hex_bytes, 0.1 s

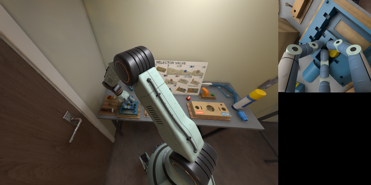R -66 643 390, 48 86 -14, -87 48 -4, 11, tips 0 -14 147, 11 7 146, -12 7 147. Base. Camera 690, 0 78 63, 100 0 0

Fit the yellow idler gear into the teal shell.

800800800800800800E77800800800800800800800800800800800800
